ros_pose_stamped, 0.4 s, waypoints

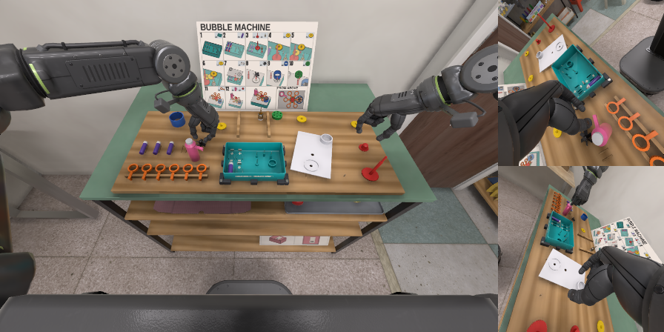R 460 -290 188, 0 0 -100, 51 86 0, 20, tips 12 17 104, 12 62 105, 6 37 62, -8 34 56, -18 33 50. L 502 132 132, 0 36 -93, -1 93 36, 7, tips 13 -25 104, 13 -53 105, 6 -36 61, -8 -34 55, -18 -33 49. Base. Head 0 54. Camera 126 -1 523, 58 0 -82, 0 -100 0
right_pose: {position: {x: 0.4604, y: -0.2904, z: 0.1880}, orientation: {x: 0.266, y: 0.964, z: 0.001, w: 0.001}}
right_gripper: {position: 0.0201}
right_thumb: {thumb_x: 0.0123, thumb_y: 0.0166, thumb_z: 0.1042}
right_index: {index_x: 0.0121, index_y: 0.0621, index_z: 0.1048}
right_middle: {middle_x: 0.0056, middle_y: 0.0365, middle_z: 0.0624}
right_ring: {ring_x: -0.0085, ring_y: 0.0339, ring_z: 0.0557}
right_little: {little_x: -0.0181, little_y: 0.0333, little_z: 0.0500}
left_pose: {position: {x: 0.5018, y: 0.1325, z: 0.1315}, orientation: {x: 0.007, y: -0.983, z: -0.185, w: 0.000}}
left_gripper: {position: 0.0069}
left_thumb: {thumb_x: 0.0128, thumb_y: -0.0254, thumb_z: 0.1044}
left_index: {index_x: 0.0127, index_y: -0.0533, index_z: 0.1051}
left_middle: {middle_x: 0.0056, middle_y: -0.0365, middle_z: 0.0614}
left_ring: {ring_x: -0.0081, ring_y: -0.0337, ring_z: 0.0548}
left_little: {little_x: -0.0181, little_y: -0.0329, little_z: 0.0487}
base: {forward: 0.0000, left: 0.0000, turn_left: 0.000}
head: {pan: 0.002, tilt: 0.951}

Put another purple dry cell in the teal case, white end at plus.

right_pose: {position: {x: 0.4605, y: -0.2905, z: 0.1879}, orientation: {x: 0.266, y: 0.964, z: 0.000, w: 0.001}}
right_gripper: {position: 0.0200}
right_thumb: {thumb_x: 0.0122, thumb_y: 0.0164, thumb_z: 0.1042}
right_index: {index_x: 0.0120, index_y: 0.0621, index_z: 0.1047}
right_middle: {middle_x: 0.0057, middle_y: 0.0365, middle_z: 0.0626}
right_ring: {ring_x: -0.0085, ring_y: 0.0342, ring_z: 0.0556}
right_little: {little_x: -0.0177, little_y: 0.0334, little_z: 0.0501}
left_pose: {position: {x: 0.5275, y: 0.2279, z: 0.1128}, orientation: {x: 0.004, y: -0.997, z: -0.071, w: 0.001}}
left_gripper: {position: 0.0065}
left_thumb: {thumb_x: 0.0129, thumb_y: -0.0253, thumb_z: 0.1044}
left_index: {index_x: 0.0125, index_y: -0.0530, index_z: 0.1050}
left_middle: {middle_x: 0.0056, middle_y: -0.0365, middle_z: 0.0624}
left_ring: {ring_x: -0.0081, ring_y: -0.0337, ring_z: 0.0555}
left_little: {little_x: -0.0181, little_y: -0.0329, little_z: 0.0497}
base: {forward: 0.0002, left: 0.0000, turn_left: 0.001}
